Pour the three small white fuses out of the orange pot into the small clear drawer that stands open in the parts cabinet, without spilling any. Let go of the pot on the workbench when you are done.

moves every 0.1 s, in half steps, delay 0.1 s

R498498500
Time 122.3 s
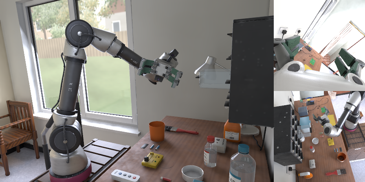C512 R513522413473506404410463523112

R494508508506494500500
R491524521516486497500
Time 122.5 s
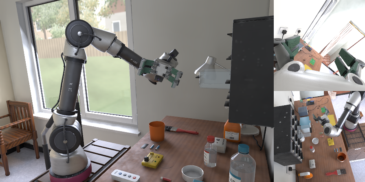C512 R513523414474508404410463521112

R486540541526478497500
R483556563536474496500
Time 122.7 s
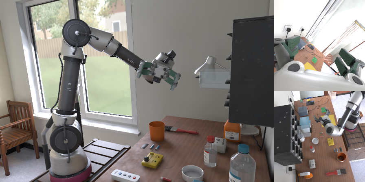C512 R512528418482516403408462511112

R478562579540472496500
R475560587540472496500
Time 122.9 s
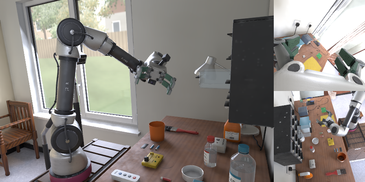C512 R510535426493530405407463495112

R473556592538476498500
R475554593536478500500
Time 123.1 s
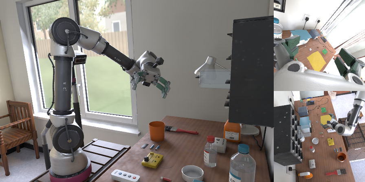C512 R507541436502542409408465482112

R475554595534478500500
R473552598532480500500
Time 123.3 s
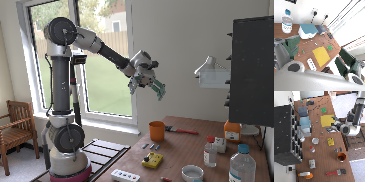C512 R504547447510552415410468470112

R473550598530480500500
R475548597528480499500
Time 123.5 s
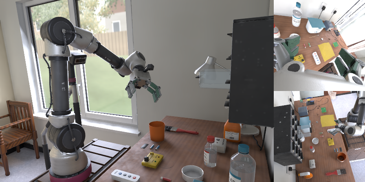C512 R502553457516561422413472460112

R475548599526480499500
R475548599522480499500
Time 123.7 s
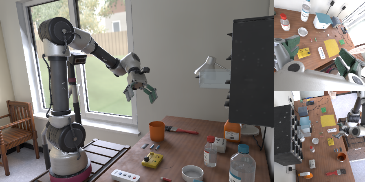C512 R499558468523567429416477451112

R477550599518480497500
R479550597516480497500
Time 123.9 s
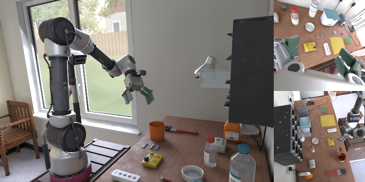C512 R497564478529570435420481443112

R481552597516480497500
R483554597514478495500
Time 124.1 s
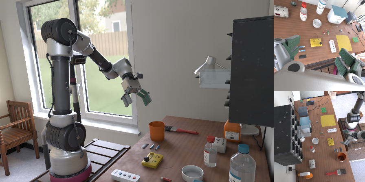C512 R495570489535573441424485437112

R489556597512478495500
R495560594512476495500
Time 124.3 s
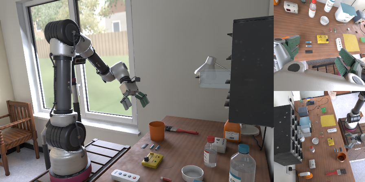C512 R494576499541574447429489430112

R503564588514474493500
R510566582514474493500
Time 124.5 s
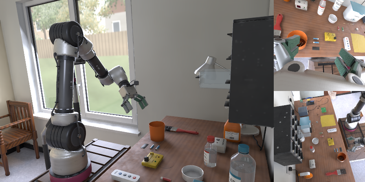C512 R494584509547575454436493423112

R515558563510478493500
R516546543508482496500
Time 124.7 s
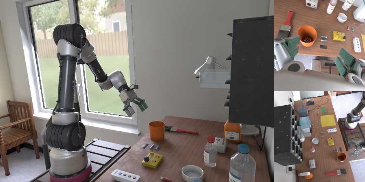C512 R496590516553575460442497418112

R511528523506488498500
R505508510504494498500
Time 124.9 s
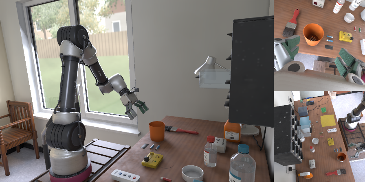C512 R497594519555575464446499416112

hold
hold
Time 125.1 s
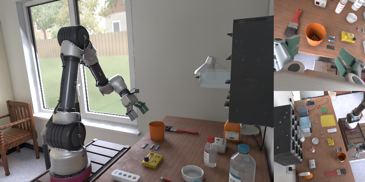C512 R498594519556575465447500415112

hold
hold
hold
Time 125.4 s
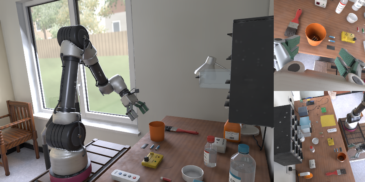C512 R498594519556575465447500415112

R498496498
hold
R498496500
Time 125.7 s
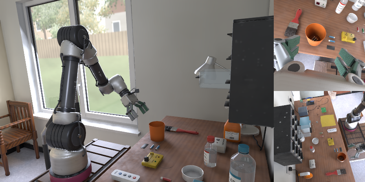C512 R498594519556575465447500415112

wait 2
R512508497
R528524497
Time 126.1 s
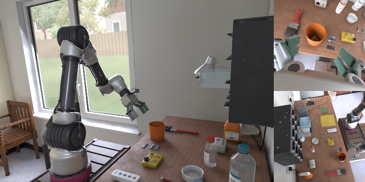C512 R498594519556575465447500415112

R546540496
R558550495502498498500
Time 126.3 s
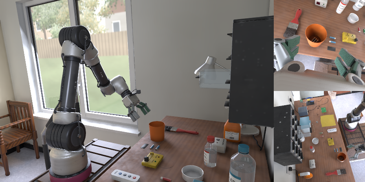C512 R502598519556575465447500415112

R558552491
R549550485500498500500
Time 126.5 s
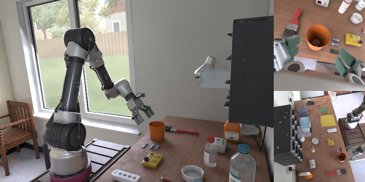C512 R509604518556575465447500415112

R539542484
R529534484
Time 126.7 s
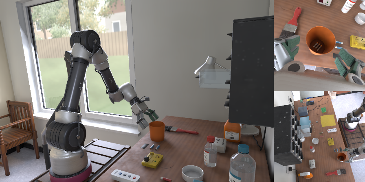C512 R514610516555576465447499415112

R521524485
R517518487
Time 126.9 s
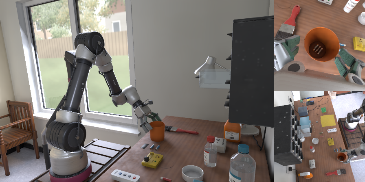C512 R517614515556576465447500415112

R512512491
R508508492
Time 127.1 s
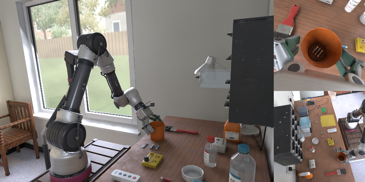C512 R519616514556576466448500415112

R502502496
hold
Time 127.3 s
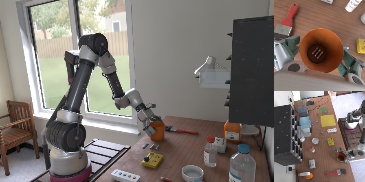C512 R520617513556576466448500415112

hold
hold
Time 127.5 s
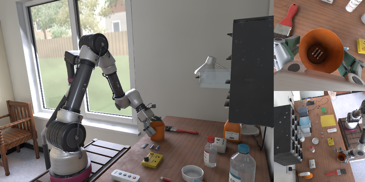C512 R520617513556576466448500415112

R498496500500502500500
R498496500500502500464
hold
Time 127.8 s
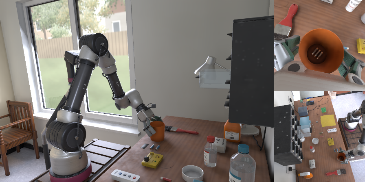C512 R520617513555576465447500415112

hold
hold
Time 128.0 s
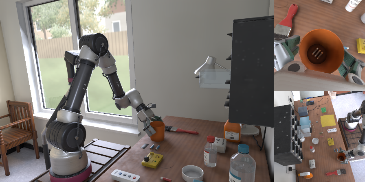C512 R520617513555576465447500415112

hold
hold
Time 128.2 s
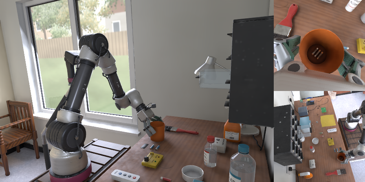C512 R520617513555576465447500415094

hold
hold
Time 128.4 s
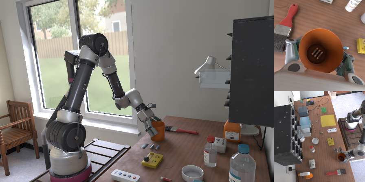C512 R520616513555576465447500415086

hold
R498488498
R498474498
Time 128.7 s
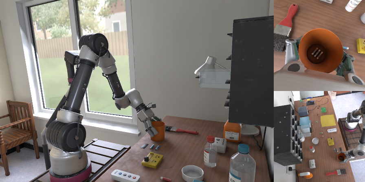C512 R520616513555576465447500415086

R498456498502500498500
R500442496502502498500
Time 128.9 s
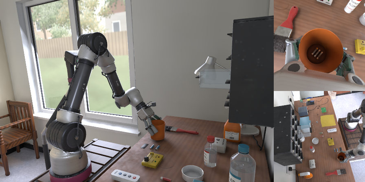C512 R520612513556576466447501415087

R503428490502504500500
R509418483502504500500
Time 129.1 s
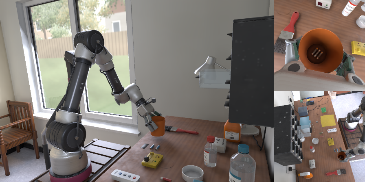C512 R521604512555576466446501416087

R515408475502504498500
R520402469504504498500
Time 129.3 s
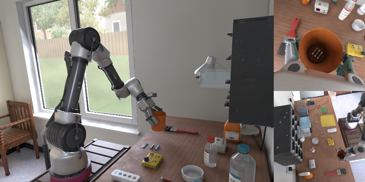C512 R523595509555576466445503416088

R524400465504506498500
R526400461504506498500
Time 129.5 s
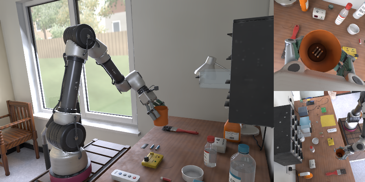C512 R526584505555577467444505417088

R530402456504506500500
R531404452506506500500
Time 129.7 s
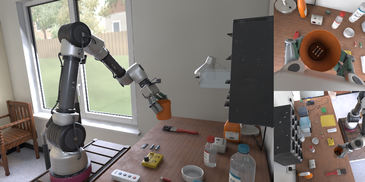C512 R529574501554578468442506419088

R533404452508506498500
R533406450508506498500
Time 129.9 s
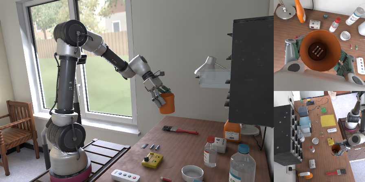C512 R533564495553579469441509420087

R533408450510506497500
R535408448514506497500
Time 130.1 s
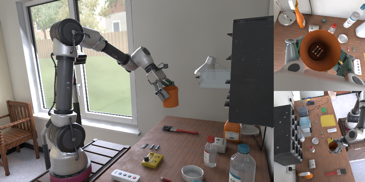C512 R537554490553580471439512422087

R537408448520506495500
R537410448524506495500
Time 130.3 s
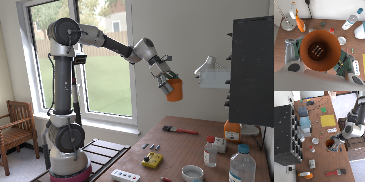C512 R541544484553582476437519424087

R535410448528506495500
R535412448532506494500
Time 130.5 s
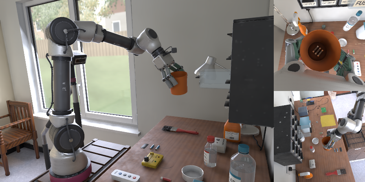C512 R546535478554583484436528428087

R535416450536506492500
R536422454536506492500
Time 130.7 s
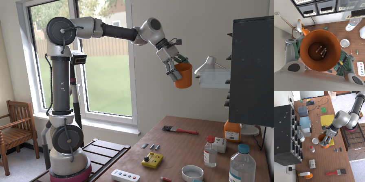C512 R550526473555583495435539434087

R534426454536506492500
R534430454536504492500
